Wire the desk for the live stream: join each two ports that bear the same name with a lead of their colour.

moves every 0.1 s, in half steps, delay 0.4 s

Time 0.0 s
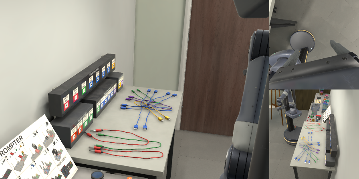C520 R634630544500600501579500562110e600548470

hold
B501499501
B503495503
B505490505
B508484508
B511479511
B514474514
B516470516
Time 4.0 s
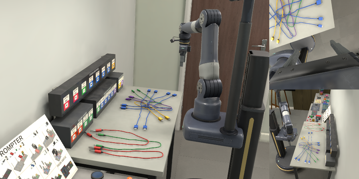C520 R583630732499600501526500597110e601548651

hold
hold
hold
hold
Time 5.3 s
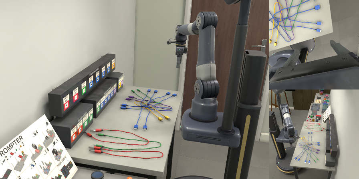C520 R579636737499600501524500597110e599552659

hold
hold
R500502500
hold
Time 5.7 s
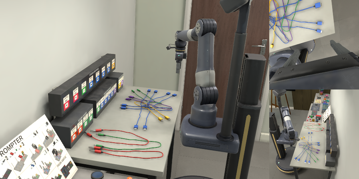C520 R579644737499600500524500597110e599561659

hold
R494502494
R487508484
R472514470
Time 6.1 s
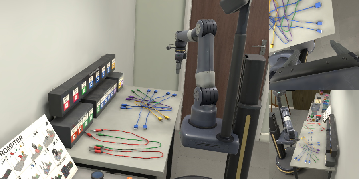C520 R579644737499600501524500597110e599562658

R460522456
R450528443
R445530437500498500500
R440534432
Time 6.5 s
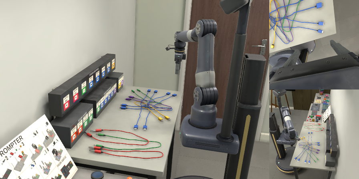C520 R577645735499600501524499597110e599561658

R441534434
R446530438
R451526445
R459522454
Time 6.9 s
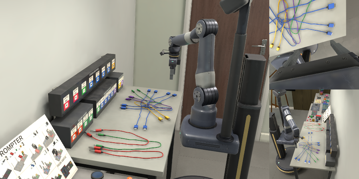C520 R566652722500600501523499597110e598560652

R469518464499498498500
R479512475
R488506486498500501500
R494502494
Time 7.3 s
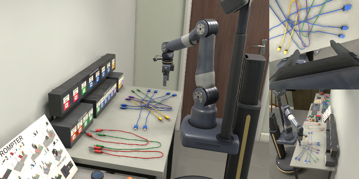C520 R555658709500600501523499597110e597560648

hold
hold
hold
hold
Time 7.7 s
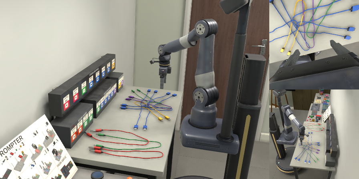C520 R551661704500600500522500597110e596560647

hold
R500500500
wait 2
R494492497500500500460
R484482491501500502460
R465466483503498505460
R453452476503494510460
R440440469503490519460
R433432466505488525460
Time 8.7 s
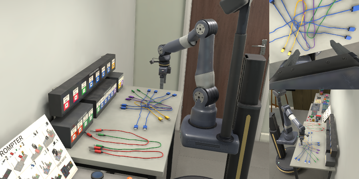C520 R550660704500600500522500597107e596560647

R432430464504488528463
R430428463503486530500
R427428462503486530500
R430428463503486530500
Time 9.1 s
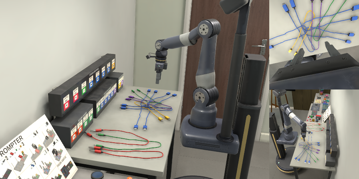C520 R542652700494600502519499598076e600559642

R429426461501486531500
R430428463501486531500
R434432468501488527500
R440438469499490523500
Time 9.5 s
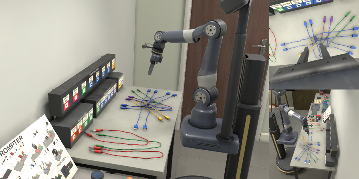C520 R525635690471596503508500600035e606559637

R453452476499492514500
R463464482499496507500
R475476488
R485484494499500503500
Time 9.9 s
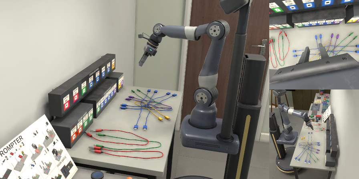C520 R510619682451587500498499600034e609559635

R495494498
hold
R500500500
hold
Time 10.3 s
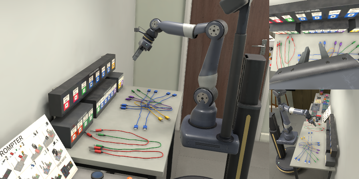C520 R502610677445583497495500600034e607559636

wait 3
R500512504
R499528507
R497554515500502500500
R494578522500506500500
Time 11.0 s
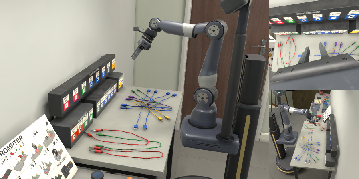C520 R501609676444583497495500600034e607559637

R493594524501508502500
R492602527501512502500
R492602527501514502500
R492606527501514502500
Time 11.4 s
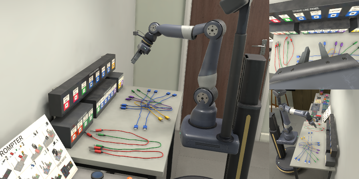C520 R500616678444583498495500600034e605559637

R492604527501512502500
R492606527500512500500
R490606528500514500500
R489602526501512502500
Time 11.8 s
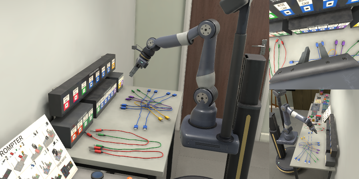C520 R498641685443582503505500600034e598559642

R489598522501510502500
R488592520501508502500
R487572514
R490556510500502500500
